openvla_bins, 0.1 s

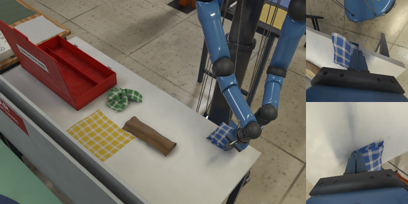R 363 220 1582, -29 43 85, -68 -73 13, 7. L 436 160 1624, -38 50 78, 68 72 -13, 3. Base. Camera 1305, 3 -69 -72

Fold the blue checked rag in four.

128 128 128 128 128 128 59 128 128 128 128 128 128 47 128 128 128
